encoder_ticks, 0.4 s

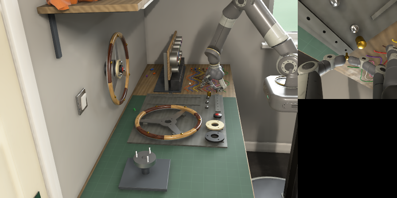R joints 19 33 -19 121 -15 30 9, 398 -317 57, -11 -20 -97, 71 -70 7, 4, tips 0 -16 158, 30 104 173, 0 12 160, -30 99 174. Torso joints 812. Base. Camera 473 1546 879, 18 -89 -43, -98 -17 -6
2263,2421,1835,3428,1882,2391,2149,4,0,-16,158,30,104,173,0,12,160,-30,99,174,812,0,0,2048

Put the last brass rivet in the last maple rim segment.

2184,2387,1878,3408,1828,2425,2093,0,0,-10,155,30,98,175,0,3,156,-30,95,175,812,0,0,2048
